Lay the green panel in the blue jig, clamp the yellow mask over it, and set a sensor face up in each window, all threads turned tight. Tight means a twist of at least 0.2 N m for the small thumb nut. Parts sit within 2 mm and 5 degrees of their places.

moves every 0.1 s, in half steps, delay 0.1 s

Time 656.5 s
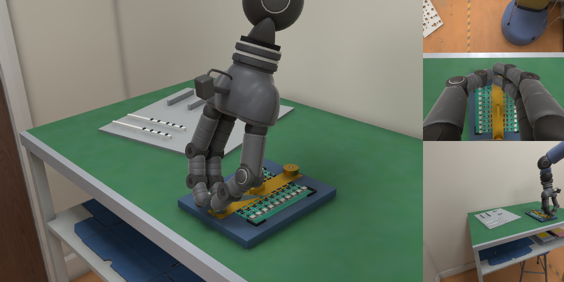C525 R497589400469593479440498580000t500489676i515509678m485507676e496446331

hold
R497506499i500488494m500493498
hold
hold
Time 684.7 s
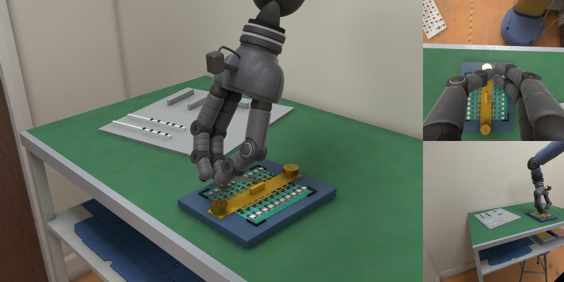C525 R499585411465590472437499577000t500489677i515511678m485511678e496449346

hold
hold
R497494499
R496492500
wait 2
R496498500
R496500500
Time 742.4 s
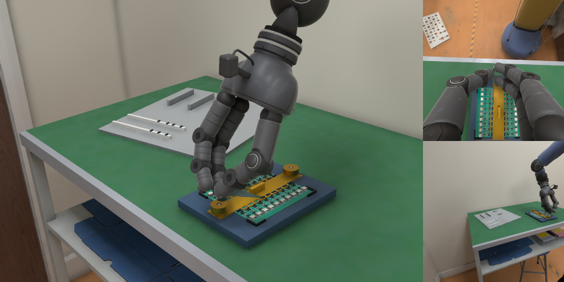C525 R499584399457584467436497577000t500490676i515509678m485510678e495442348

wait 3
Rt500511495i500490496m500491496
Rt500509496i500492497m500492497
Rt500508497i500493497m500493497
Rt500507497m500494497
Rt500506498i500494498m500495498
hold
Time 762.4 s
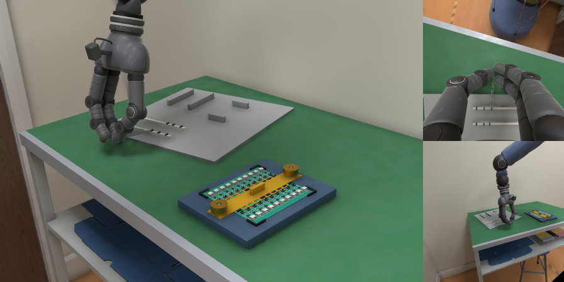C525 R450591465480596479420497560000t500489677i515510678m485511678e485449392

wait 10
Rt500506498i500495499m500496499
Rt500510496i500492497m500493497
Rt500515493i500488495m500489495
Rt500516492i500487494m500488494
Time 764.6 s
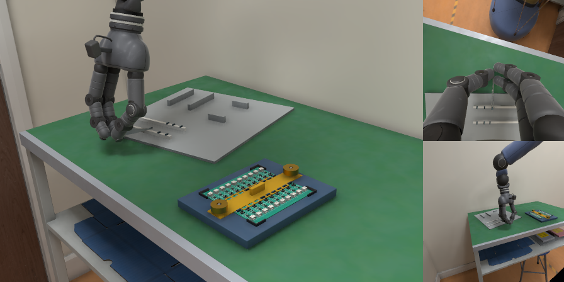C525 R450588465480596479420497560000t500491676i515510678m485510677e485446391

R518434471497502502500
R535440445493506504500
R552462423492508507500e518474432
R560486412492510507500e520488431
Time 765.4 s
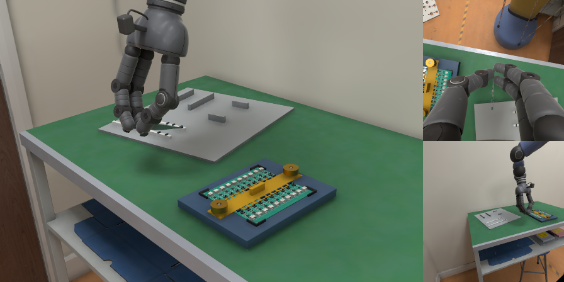C525 R471577435471592473427497568000t500491676i515510678m485510677e491438364

R561498406491508508500e511498443
R561496406491508508500e508500447
R562498408492510507500e507502452
R560498409491510505500
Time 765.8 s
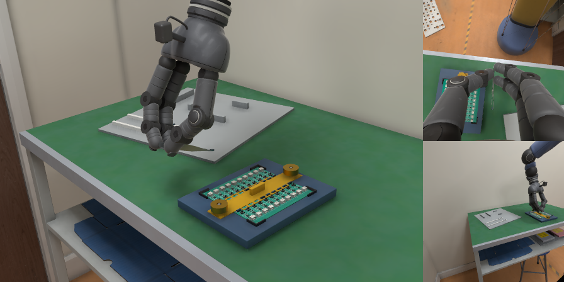C525 R484577415463588470432496573000t500491676i515510678m485510677e493437351

R558502413491508505500
R551508421492506507500
R537520444493504504500
R520530470495502503500
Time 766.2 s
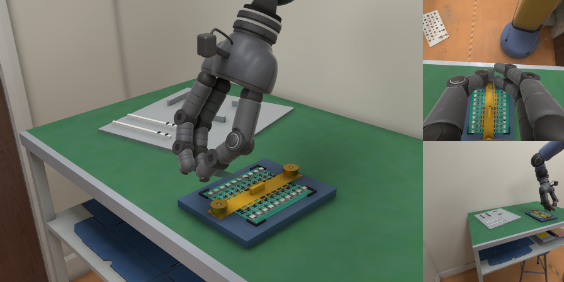C525 R494578400458585468436497577000t500491676i515510678m485510677e494438344

R506522490e503516517
hold
hold
hold
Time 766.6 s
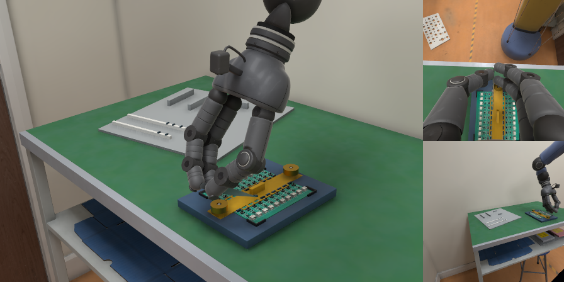C525 R496582398457584467436497577000t500491676i515510678m485510677e494441345

hold
hold
hold
R497502499
R499504498
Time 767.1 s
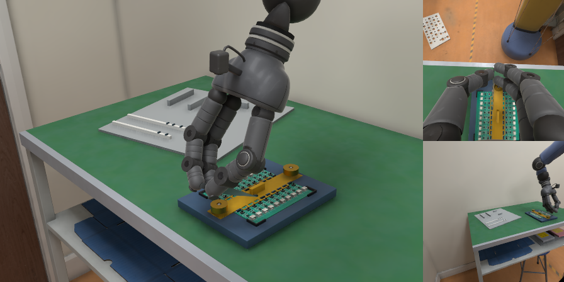C525 R496582398457584467436497577000t500491676i515510678m485510677e494441345

hold
R498500501
R496500500
R496502500
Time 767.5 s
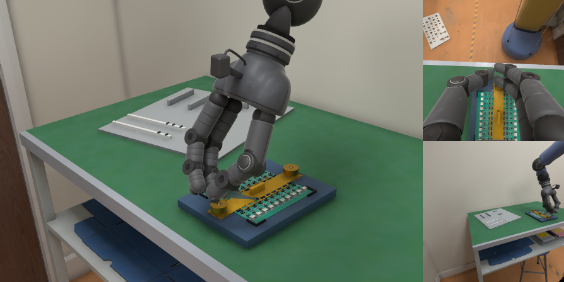C525 R496583397457584467436497577000t500491676i515510678m485510677e495441345

hold
R498500501
R499498503
hold
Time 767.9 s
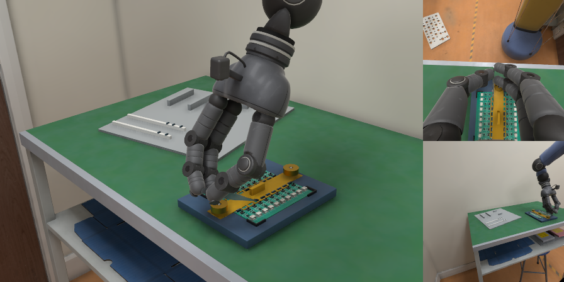C525 R496584397457584467436497577000t500491676i515510678m485510677e495442345

hold
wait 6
Rt500512495i500489495m500491497
Rt500509496i500491496m500493497
Rt500508497i500492497m500494498
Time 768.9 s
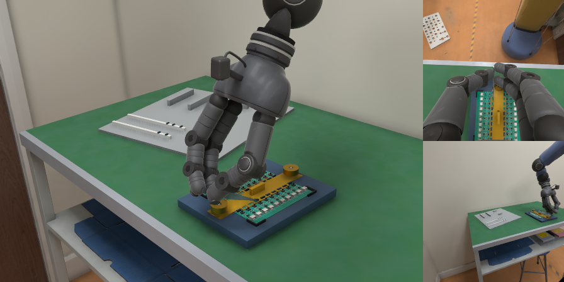C525 R496584398457584467436497577000t500490677i515510678m485510678e495442346

Rt500507497i500493497m500495498
hold
Rt500506497i500494497m500496498
Rt500506498
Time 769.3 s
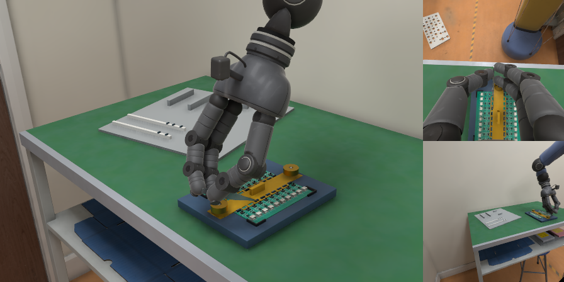C525 R496584398457584467436497577000t500490677i515510678m485510678e495442346

Rm500496499
Rt500505498i500494498
hold
hold
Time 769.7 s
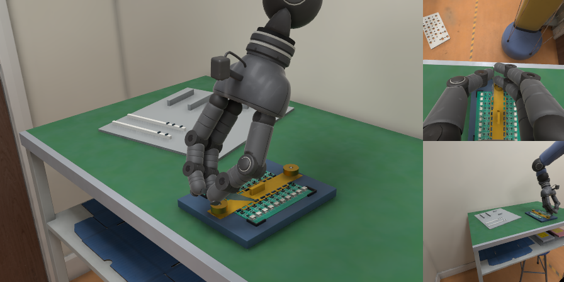C525 R496584398457584467436498577000t500490677i515510678m485511678e495442346

R498496501i500495498m500497499
R498494501t500505498
R498492501
R498490501t500504498
R502492503
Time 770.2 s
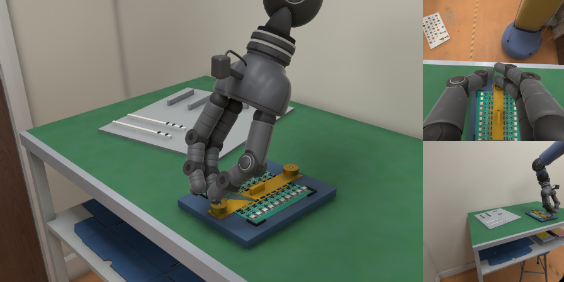C525 R497583398457584467436497577000t500489677i515510678m485511678e495441346

R503494505i500496498
R504496507
R506498506
R503498505
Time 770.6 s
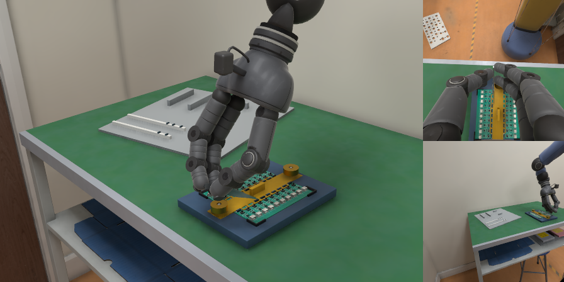C525 R498583398457584467436497577000t500489677i515509678m485511678e494441347

hold
hold
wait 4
R497496499
R497494499
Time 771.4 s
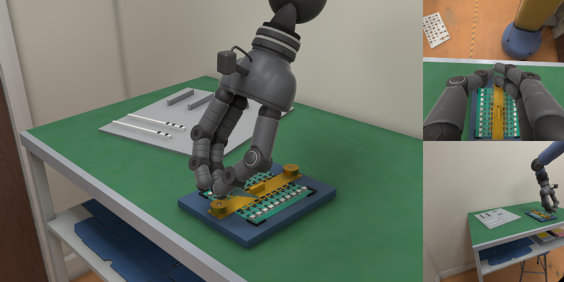C525 R498583399457584467436497577000t500489677i515510678m485511678e494442347

hold
R500494500
hold
R501496502
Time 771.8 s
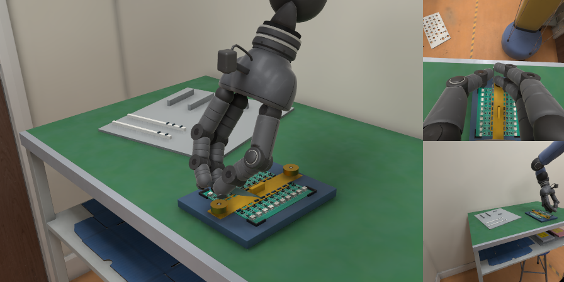C525 R499582399457584467436497577000t500489677i515510678m485511678e494441347

hold
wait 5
R497498502
hold
R498500504
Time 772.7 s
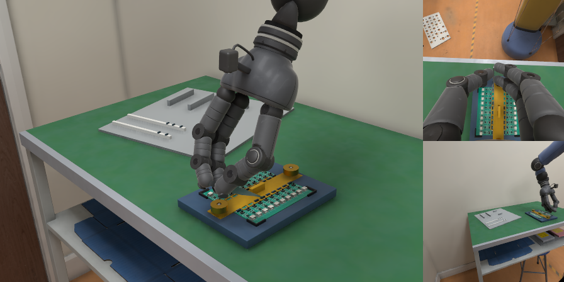C525 R499582399457584467436497577000t500489677i515510678m485511678e494441348

R499500503
R498500501
hold
Ri500497499m500496498
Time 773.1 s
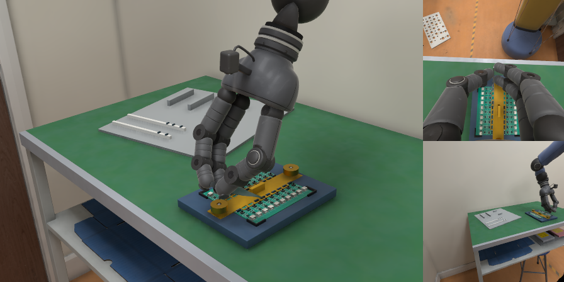C525 R499583399457584467436497577000t500489677i515510678m485511678e494442348

hold
hold
R498498501
hold
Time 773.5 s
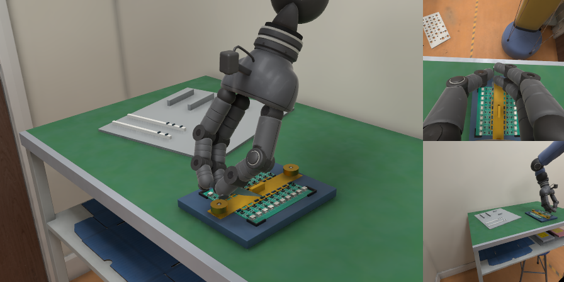C525 R499583399457584467436497577000t500489677i515510678m485511678e494442348

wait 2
R496496500
R496494500
R496494500
hold
R497496502
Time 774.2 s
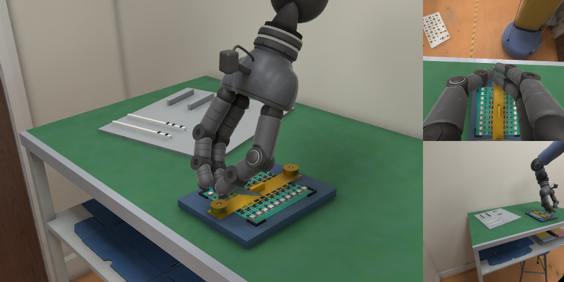C525 R499583399457584467436497577000t500489677i515510678m485511678e494442348

hold
hold
hold
R496498500
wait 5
R498498501
R498500501
hold
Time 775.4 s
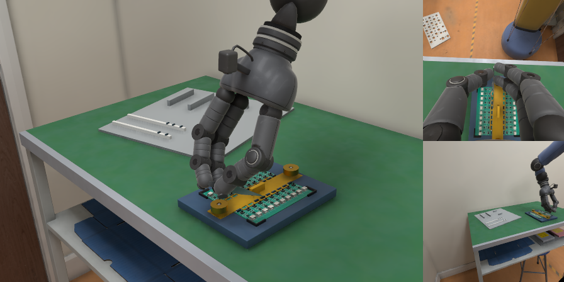C525 R499583400457584467436497577000t500489677i515510678m485511678e494442348

R496500500
R496500500
hold
hold
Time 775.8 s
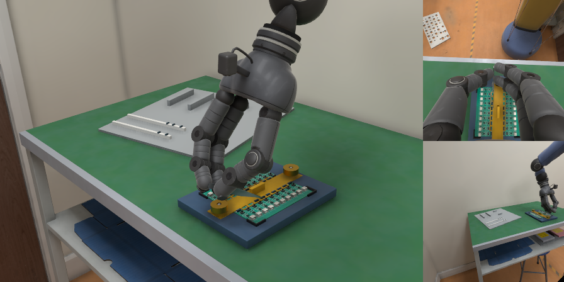C525 R499583400457584467436497577000t500489677i515510678m485511678e495442348

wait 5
Rt500507497i500495498m500495498
Rt500510496i500492497m500492497
Rt500511496
hold
Ri500491497
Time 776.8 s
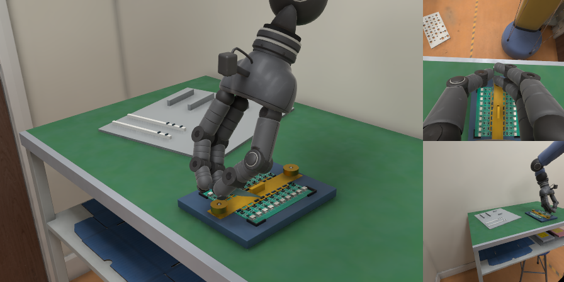C525 R499583400457584467436497577000t500490677i515510678m485510678e495442348

hold
hold
hold
hold
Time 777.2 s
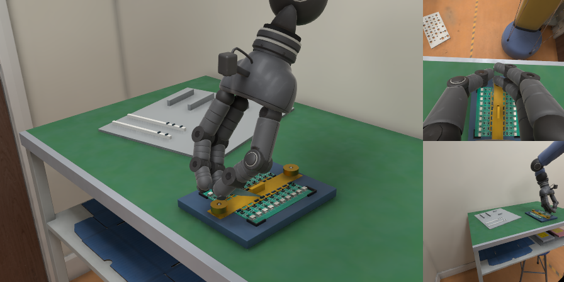C525 R499583400457584467436497577000t500490677i515510679m485510678e495442348

Rt500508496i500493497m500493497
Rt500507497i500494497m500494498
Rt500506498m500495498
Rt500505498i500495498
hold
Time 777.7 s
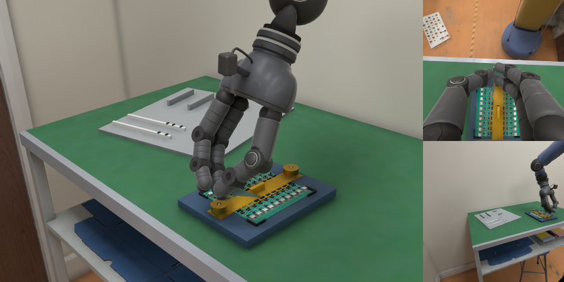C525 R499583400457584467436497577000t500490677i515510678m485511678e495442348

Ri500496498m500496498
Rt500505498
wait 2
R498496501t500504498
R498494501i500496499
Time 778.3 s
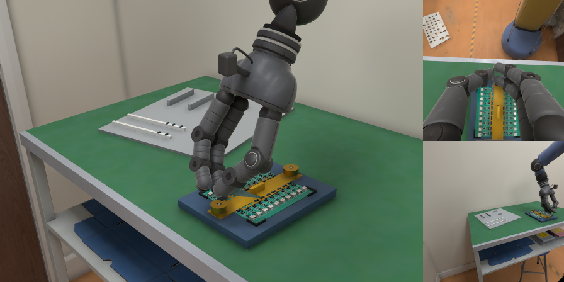C525 R499583400457584467436497577000t500490677i515510678m485511678e495442348

R497490499
R496486500m500496499
R496480500
R497478502
